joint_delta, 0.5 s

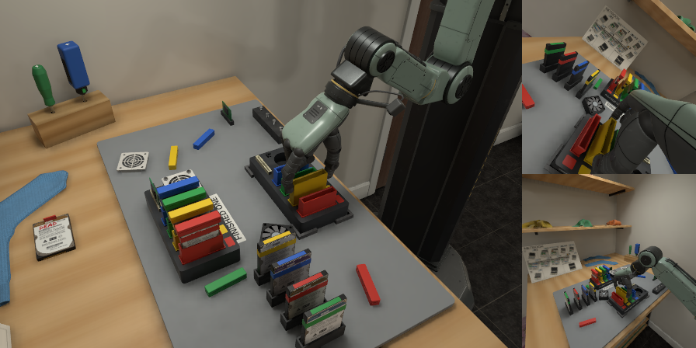R joints 11 -4 127 -7 -88 10, 505 -90 99, -2 1 -100, 92 -39 -2, 47, tips 19 11 148, 19 102 150, 8 54 76, -14 52 67. Torso joints 721. Base. Camera 1049 238 649, -58 -48 -65, -64 77 0

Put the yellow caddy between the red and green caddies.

R499479482498547506484t500522498i502480498m500500500r500500500 B500500500
